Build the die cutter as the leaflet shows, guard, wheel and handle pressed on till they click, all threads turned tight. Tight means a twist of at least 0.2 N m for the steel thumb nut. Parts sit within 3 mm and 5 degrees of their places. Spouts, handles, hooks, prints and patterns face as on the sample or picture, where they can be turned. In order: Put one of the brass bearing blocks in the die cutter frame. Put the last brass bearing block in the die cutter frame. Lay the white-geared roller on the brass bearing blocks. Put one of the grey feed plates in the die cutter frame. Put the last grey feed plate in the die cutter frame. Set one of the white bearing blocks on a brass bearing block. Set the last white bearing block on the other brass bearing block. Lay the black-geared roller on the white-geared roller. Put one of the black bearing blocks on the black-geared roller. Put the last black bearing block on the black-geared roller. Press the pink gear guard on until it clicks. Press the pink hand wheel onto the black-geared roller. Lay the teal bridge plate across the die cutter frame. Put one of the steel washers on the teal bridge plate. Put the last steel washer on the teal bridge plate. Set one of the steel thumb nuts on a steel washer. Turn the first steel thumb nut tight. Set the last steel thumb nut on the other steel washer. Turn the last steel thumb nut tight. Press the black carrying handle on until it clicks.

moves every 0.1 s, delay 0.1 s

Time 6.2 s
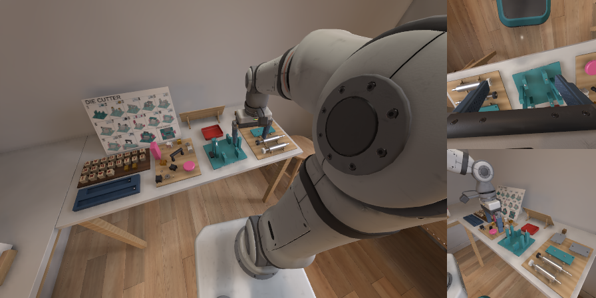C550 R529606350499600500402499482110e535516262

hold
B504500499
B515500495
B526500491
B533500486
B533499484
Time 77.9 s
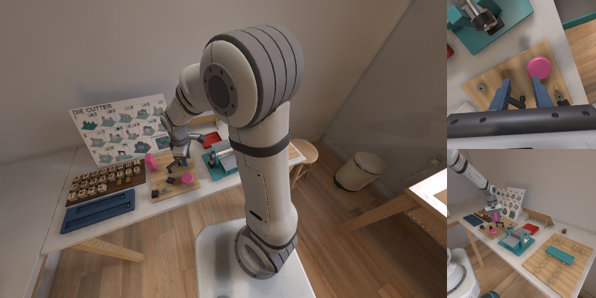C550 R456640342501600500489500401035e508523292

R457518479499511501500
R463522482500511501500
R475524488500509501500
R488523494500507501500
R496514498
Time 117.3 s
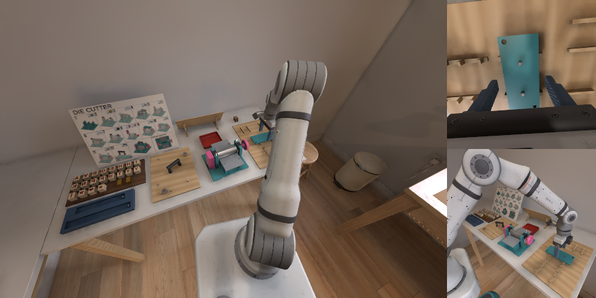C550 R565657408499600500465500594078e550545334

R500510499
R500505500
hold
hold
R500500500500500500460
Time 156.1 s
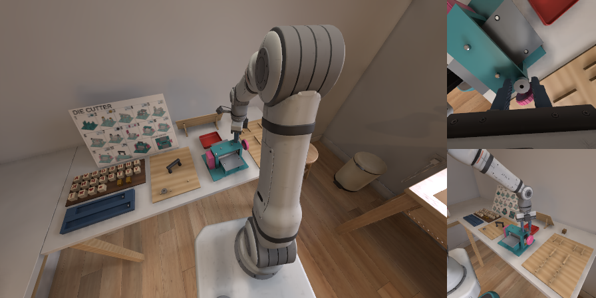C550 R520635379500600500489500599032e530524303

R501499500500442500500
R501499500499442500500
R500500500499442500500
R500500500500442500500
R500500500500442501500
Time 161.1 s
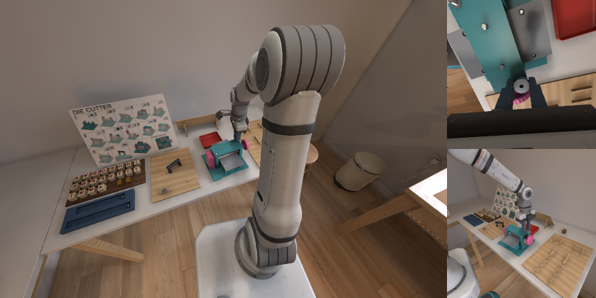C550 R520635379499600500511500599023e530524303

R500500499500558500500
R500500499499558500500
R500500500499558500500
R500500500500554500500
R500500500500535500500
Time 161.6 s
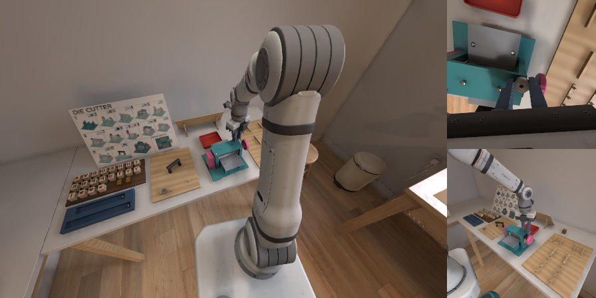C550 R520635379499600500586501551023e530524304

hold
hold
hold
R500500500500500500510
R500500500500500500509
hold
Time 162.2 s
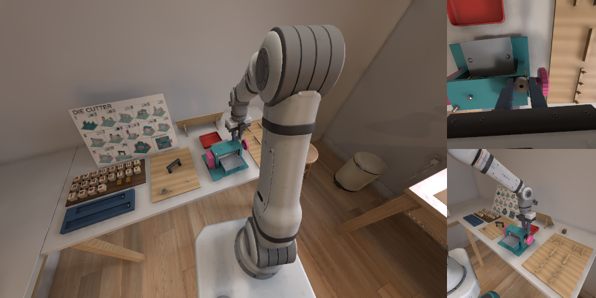C550 R520635379499600500591501540033e530524304

hold
R500500500500487500500
R500500500500465500500
R500500500500449500500
R500500500500443500500
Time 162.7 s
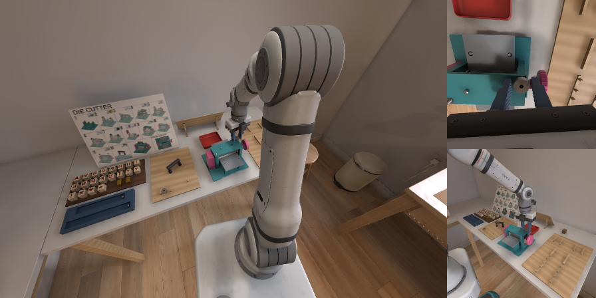C550 R520635379499600500574501567032e530524304

R500500500500442500500
R500499500500442500500
R500499500500442500500
R500500500500442500500
R500500500500442500500
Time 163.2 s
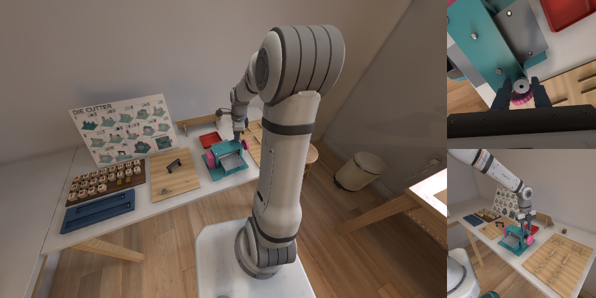C550 R520635379499600500479500598032e530524304

R500500500500442500500
R501500500500442500500
R501500500499442500500
R500500500499443500500
R500500500500443500500
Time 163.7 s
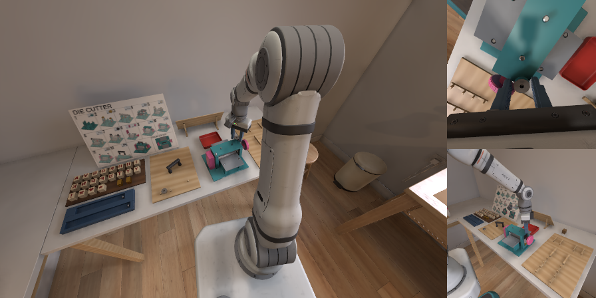C550 R521635379499600499405500530032e530524304

R500500499500442500500
R500499500500442500500
R499499500500442500500
R500500500500442500500
R500500500500442500500
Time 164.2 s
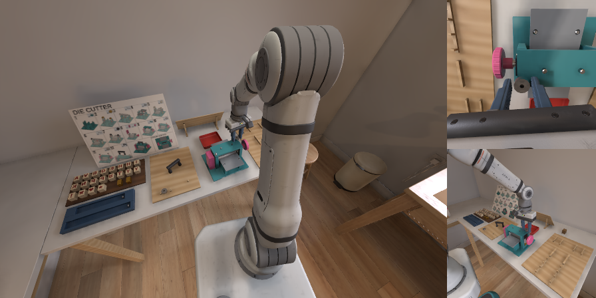C550 R520635379500600500426499433032e530524304

R500500500500442500500
R500500500500442500500
R500500500500442500500
R500500500500442501500
R500500500500442501500
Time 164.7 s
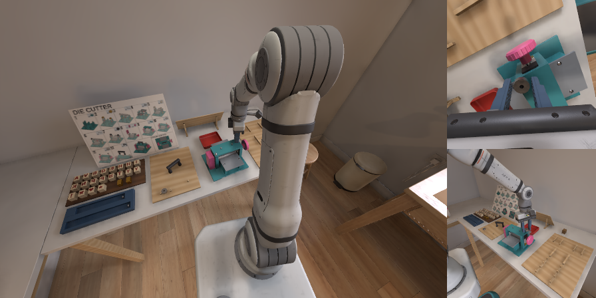C550 R520635379500600500521500402032e530524304

R500500499500442500500
R500500499500442500500
R500499500500455500500
R500499500500477500500
hold
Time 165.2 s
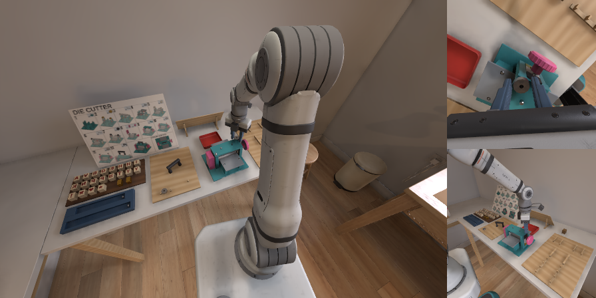C550 R520635379499600499591500458032e530524304

hold
hold
R500500500500500500468
hold
hold
hold
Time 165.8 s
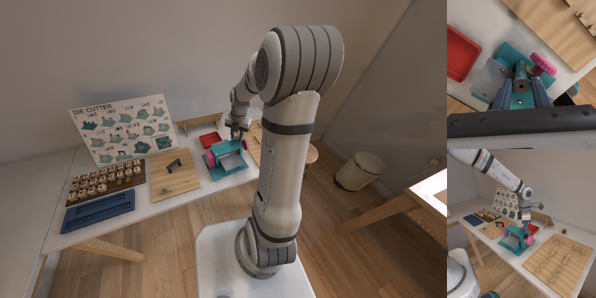C550 R520635379499600499591500459024e530524304

hold
hold
R500500500500513500500
R500500500500535500500
R500500500500551500500
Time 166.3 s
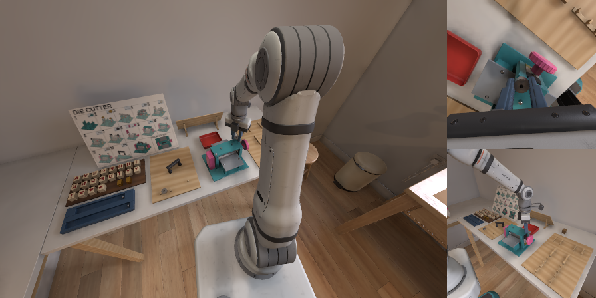C550 R520635379499600499580500440023e530524304

R500500500500557500500
R500500500500558500500
R500500500500558500500
R500500500500558499500
R500500500500558499500
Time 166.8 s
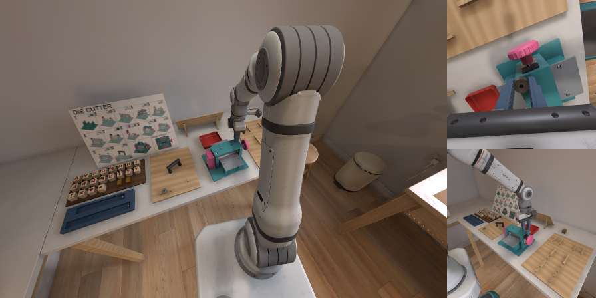C550 R520635379499600500489500401023e530524304

R500500500500558500500
R500500500500558500500
R501500500500558500500
R501500500500558500500
R501500500500558500500
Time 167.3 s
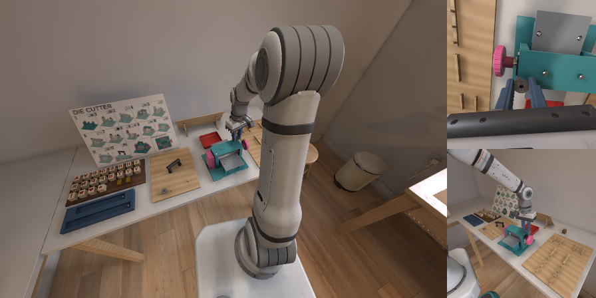C550 R520635379499600500405499470023e530524304

R501500500500558500500
R501500500500558500500
R501500500500558500500
R500500500500558500500
R500500500500558500500
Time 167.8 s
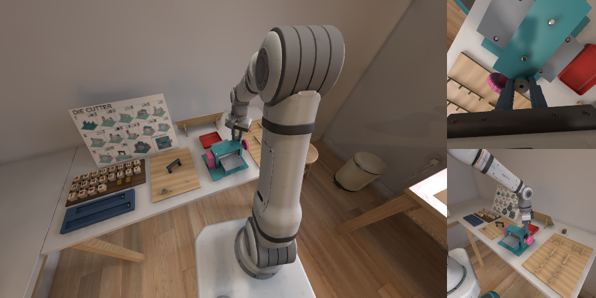C550 R520635379499600500426499567023e530524304

R500500500500558500500
R500500500499558500500
R500500500499558500500
R500500500500558500500
R500500500500558500500
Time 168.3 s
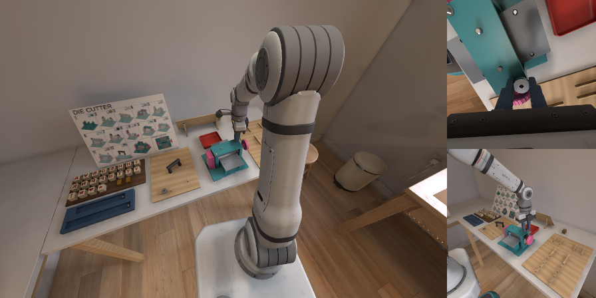C550 R520635379499600500511500599023e530524304

R500500500500558500500
R500500500500558500500
R500500500500558500500
R500500500499545500500
R500500500499523500500
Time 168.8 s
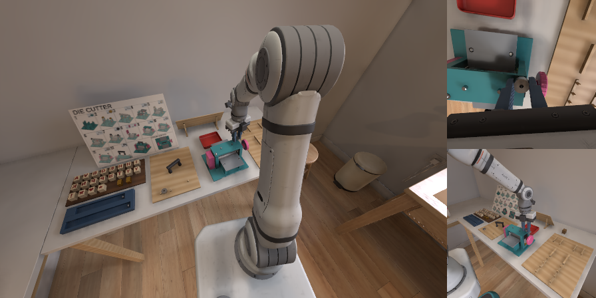C550 R520635379499600500589501546023e530524304

R500500500500507500500
hold
hold
R500500500500500500510
R500500500500500500509
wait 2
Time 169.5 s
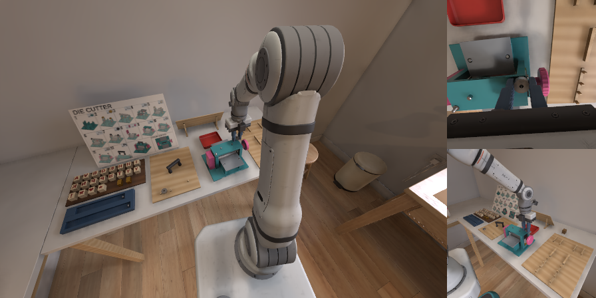C550 R520636379499600500591501540032e530524304

hold
hold
R500500500500487500500
R500500500500465500500
R500500500500449500500
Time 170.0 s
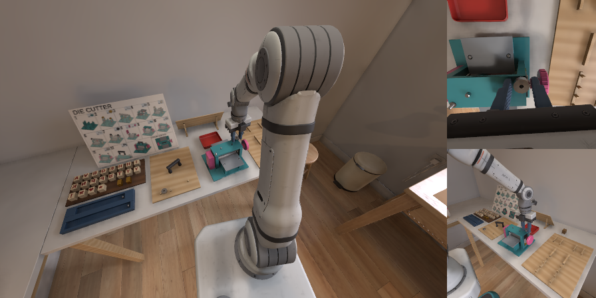C550 R520636379499600500580501560032e530524304

R500500500500443500500
R500500500500442500500
R500500500500442500500
R500500500500442500500
R501500500500442500500
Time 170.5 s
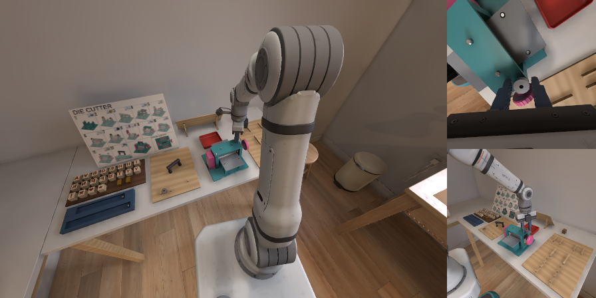C550 R520636379500600500489500599032e530524304

R501500500500442500500
R500499500500442500500
R500499500500442500500
R500500500500442500500
R500500500499442500500
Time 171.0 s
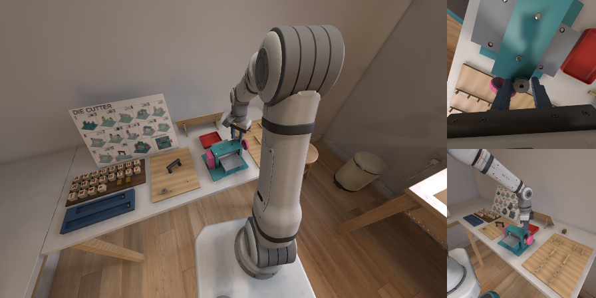C550 R521636379499600500408499540032e530524304

R500500500499442500500
R500500500500443500500
R500500500500443500500
R500500500500442500500
R500500500500442500500
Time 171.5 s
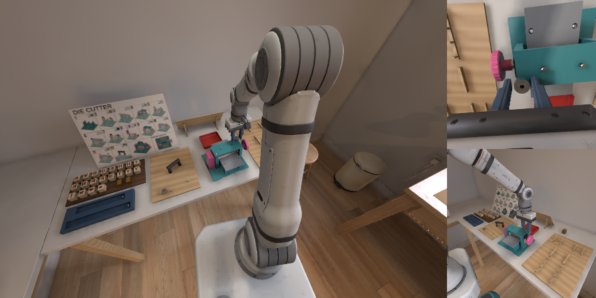C550 R520636380500600500419499441032e530524304

R500500500500442500500
R500499500500442500500
R499500500500442500500
R500500500500442500500
R500500499500442500500
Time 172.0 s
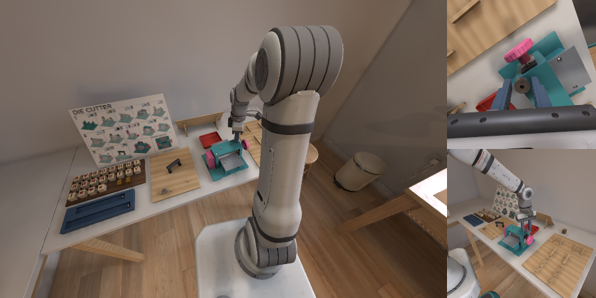C550 R520636380500600500510500401032e530524304

R500499500500442500500
R500499500500442500500
R500500500500442500500
R500500499500455500500
R500500499500477500500
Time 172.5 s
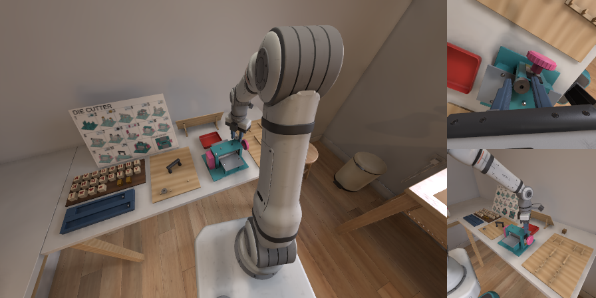C550 R520636379500600500590500457032e530524304

hold
hold
R500500501500500500468
hold
R500500500
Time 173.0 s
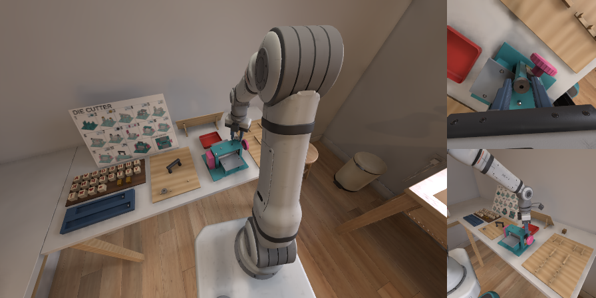C550 R520636379500600500591500459028e530524304

hold
hold
hold
R500500500500504501500
R500500500500523501500
R500500500500544500500
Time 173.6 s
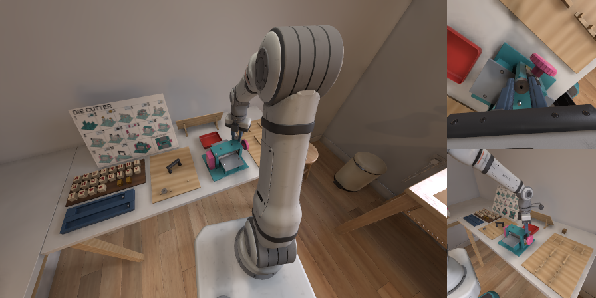C550 R520636379500600500585500448023e530524304

R500500500500555500500
R499500500500556500500
R499500500500556500500
R499500500500557500500
R499500500500557500500
